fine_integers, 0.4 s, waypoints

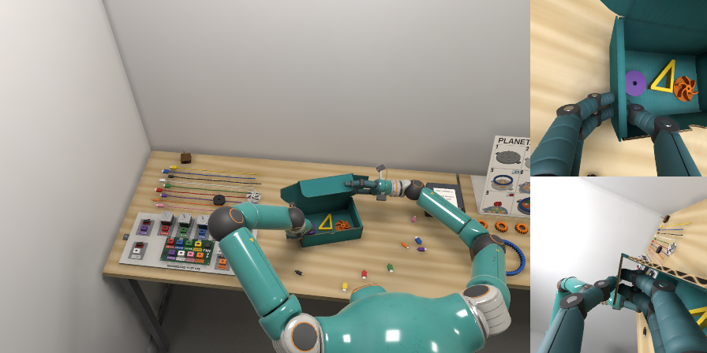R 587 -59 196, 19 97 11, 44 2 -90, 0, tips 0 -9 146, 12 8 147, -12 4 146. L 518 116 54, 36 -21 -91, -7 -98 20, 5, tips 0 10 145, 12 -12 146, -12 -12 146. Base. Camera -353 339 1406, 65 -8 -76, -16 -99 -3
58734,-5889,19584,-14689,-1825,-5190,0,0,-913,14557,1152,805,14656,-1151,382,14561,51760,11573,5384,28803,-536,5506,496,0,971,14519,1151,-1231,14601,-1152,-1238,14602,0,0,0

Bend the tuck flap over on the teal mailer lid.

58826,-6021,19510,-14771,-1542,-4952,0,0,376,13938,1152,-288,14168,-1151,-54,14364,51781,11609,5306,28903,-528,5506,0,0,-183,14014,1151,-382,14293,-1152,-387,14281,4,15,-1
